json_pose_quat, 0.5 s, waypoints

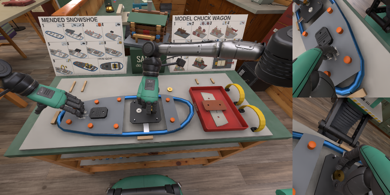R 408 -49 881, 0 -1 -100, -98 19 0, 18, tips 16 30 124, 24 63 125, 6 64 125, -10 40 62, -21 39 56. L 397 320 877, 1 24 -97, 0 97 24, 96, tips 15 29 114, 21 -122 114, 4 -122 115, -13 -123 111, -29 -119 90. Base. Head -3 43. Camera 139 -6 1280, 63 -4 -77, -6 -100 1
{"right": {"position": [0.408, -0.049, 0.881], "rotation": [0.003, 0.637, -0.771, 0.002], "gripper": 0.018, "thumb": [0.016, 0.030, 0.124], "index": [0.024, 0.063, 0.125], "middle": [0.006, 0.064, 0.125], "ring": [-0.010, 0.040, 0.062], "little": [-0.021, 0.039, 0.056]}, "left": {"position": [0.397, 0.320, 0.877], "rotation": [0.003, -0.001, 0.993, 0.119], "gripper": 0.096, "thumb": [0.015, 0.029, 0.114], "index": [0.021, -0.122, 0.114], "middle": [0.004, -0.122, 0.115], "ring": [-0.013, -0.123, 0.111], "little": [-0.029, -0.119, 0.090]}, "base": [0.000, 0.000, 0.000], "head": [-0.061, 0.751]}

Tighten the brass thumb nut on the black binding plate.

{"right": {"position": [0.410, -0.049, 0.879], "rotation": [0.003, 0.147, -0.989, 0.004], "gripper": 0.003, "thumb": [0.017, 0.052, 0.117], "index": [0.022, 0.053, 0.122], "middle": [0.005, 0.054, 0.121], "ring": [-0.010, 0.040, 0.058], "little": [-0.021, 0.040, 0.052]}, "left": {"position": [0.397, 0.324, 0.871], "rotation": [-0.003, 0.005, 0.991, 0.136], "index": [0.021, -0.123, 0.113], "middle": [0.004, -0.118, 0.118], "little": [-0.028, -0.119, 0.090]}, "head": [-0.070, 0.749]}
